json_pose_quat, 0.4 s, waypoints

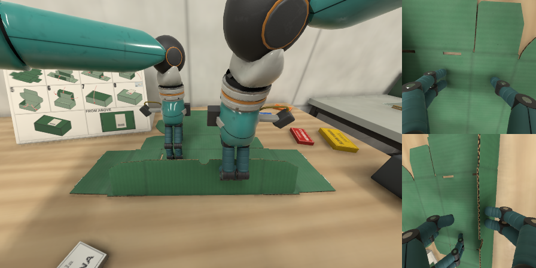R 416 -55 67, 27 1 -96, -96 1 -27, 49, tips 0 -33 130, 12 33 132, -12 33 132. L 516 69 19, -1 0 -100, 100 1 -1, 80, tips 0 49 146, 12 -49 147, -12 -49 147. Base. Head 0 33. Camera 195 0 270, 84 0 -54, 0 -100 0
{"right": {"position": [0.416, -0.055, 0.067], "rotation": [0.097, -0.699, 0.703, -0.093], "gripper": 0.049, "thumb": [0.000, -0.033, 0.130], "index": [0.012, 0.033, 0.132], "middle": [-0.012, 0.033, 0.132]}, "left": {"position": [0.516, 0.069, 0.019], "rotation": [0.003, -0.704, -0.710, 0.004], "gripper": 0.080, "thumb": [0.000, 0.049, 0.146], "index": [0.012, -0.049, 0.147], "middle": [-0.012, -0.049, 0.147]}, "base": [0.000, 0.000, 0.000], "head": [0.000, 0.577]}

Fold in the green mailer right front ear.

{"right": {"position": [0.348, -0.072, 0.094], "rotation": [0.011, -0.656, 0.755, -0.008], "index": [0.012, 0.032, 0.131]}, "left": {"position": [0.512, 0.070, 0.000], "rotation": [0.000, -0.707, -0.707, 0.001], "gripper": 0.066, "thumb": [0.000, 0.042, 0.146], "index": [0.012, -0.047, 0.148], "middle": [-0.012, -0.045, 0.147]}}
